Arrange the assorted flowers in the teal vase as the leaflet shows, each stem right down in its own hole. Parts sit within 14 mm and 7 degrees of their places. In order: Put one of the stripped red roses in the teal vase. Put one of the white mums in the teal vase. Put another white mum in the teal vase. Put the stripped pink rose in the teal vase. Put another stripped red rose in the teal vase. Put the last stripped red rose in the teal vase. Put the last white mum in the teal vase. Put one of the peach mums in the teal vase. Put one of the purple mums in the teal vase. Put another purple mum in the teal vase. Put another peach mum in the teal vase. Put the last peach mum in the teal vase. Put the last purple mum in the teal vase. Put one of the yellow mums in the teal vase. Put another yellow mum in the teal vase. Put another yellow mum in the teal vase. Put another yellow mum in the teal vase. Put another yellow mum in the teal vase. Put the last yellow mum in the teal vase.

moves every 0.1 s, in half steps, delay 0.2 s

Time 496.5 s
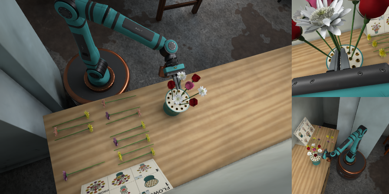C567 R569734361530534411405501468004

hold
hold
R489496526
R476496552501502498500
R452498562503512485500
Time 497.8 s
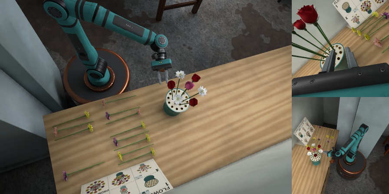C567 R546738369514532406410543501028

R389528474506558431500
R392528474506558431500
R395530473503558432500
R400530472503560432500
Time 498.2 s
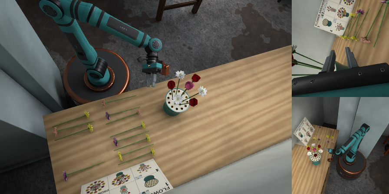C567 R528743365496535406439573530028

R403530472502562433500
R414530470501562435500
R425532468499564438500
R437532464498566440500
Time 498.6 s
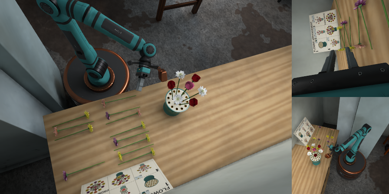C567 R513748360482540410478587544028

R451532461497568442500
R462530459495570443500
R471530461494572445500
R480530462493572447500
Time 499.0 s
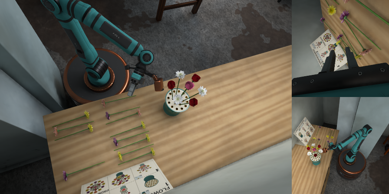C567 R500754354465551421532585541028

R485528465492574448500
R491528467491574450500
R493528468490574452500
R499526470489574453500
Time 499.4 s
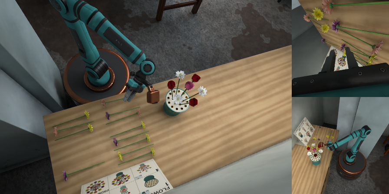C567 R496759347453562436569570517028

R502526472489576453500
R507524476487576455500
R510524478487576455500
R516524480486576456500
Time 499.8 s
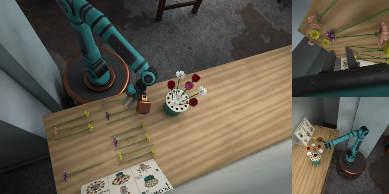C567 R496764342448572454585548480028

R523522482485576458500
R533520484484578460500
R544518486485578463500
R548516490486574468500
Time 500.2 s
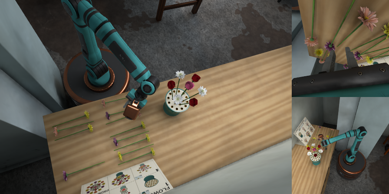C567 R498768338452582470577524441028

R549518493485566475500
R532526493490548483500
R513532495492530490500
R501524496496516495500
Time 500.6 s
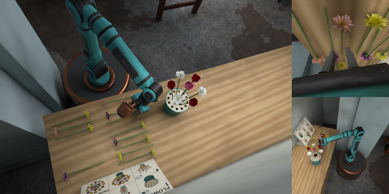C567 R506771336458589482548505412028

hold
hold
R499500502
hold
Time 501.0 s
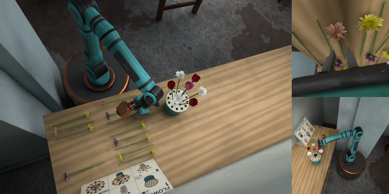C567 R508776335460590485535500406028

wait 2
R493512500
R485528497501498498500
R478548492
R474556492
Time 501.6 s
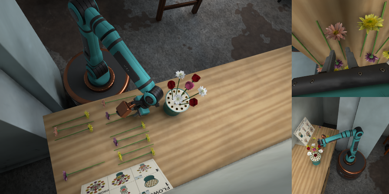C567 R507776335460590485535500406028

R474556492
R477546494
R483532496
R490518498
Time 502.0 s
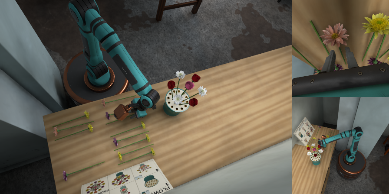C567 R504784334460591485536500407028

hold
hold
R497500501
hold
